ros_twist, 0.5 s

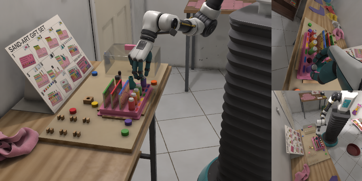R 459 -308 932, 3 0 -100, 98 17 3, 27, tips 15 25 125, 24 67 126, 7 67 126, -10 43 56, -22 42 51. Base. Camera 1328 567 1541, -60 -64 -48, -71 70 -5

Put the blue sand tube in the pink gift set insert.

twist: {linear: {x: 0.003, y: -0.122, z: 0.158}, angular: {x: -0.01, y: 0.03, z: 0.14}}
gripper: {position: 0.037}
thumb: {thumb_x: 0.000, thumb_y: -0.006, thumb_z: 0.000}
index: {index_x: 0.000, index_y: 0.009, index_z: 0.000}
middle: {middle_x: 0.000, middle_y: 0.008, middle_z: 0.000}
ring: {ring_x: 0.001, ring_y: -0.004, ring_z: 0.016}
little: {little_x: 0.001, little_y: -0.004, little_z: 0.010}
cmd_vel: {linear: {x: 0.000, y: 0.000}, angular: {z: 0.000}}
